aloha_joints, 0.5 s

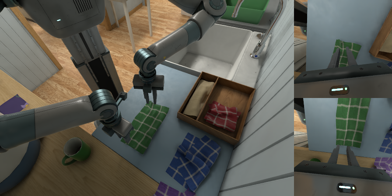R joints 73 27 -103 106 -111 75 -29, 518 -83 73, 0 1 -100, 92 39 0, 30. L joints 61 34 -96 121 58 -84 47, 426 121 60, 0 0 -100, 68 74 0, 26. Torso joints 880. Base. Camera 802 -78 669, -54 25 -81, 55 83 -11
[1.060, 0.600, -1.669, 2.120, 1.004, -1.471, 0.827, 0.20, 1.269, 0.465, -1.790, 1.847, -1.941, 1.306, -0.506, 0.23, 0.880, 0.000, 0.000, 0.000]

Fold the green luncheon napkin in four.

[0.999, 0.619, -1.577, 2.105, 0.994, -1.517, 1.182, 0.23, 1.301, 0.480, -1.771, 1.858, -1.901, 1.327, -0.525, 0.23, 0.880, 0.000, 0.000, 0.000]
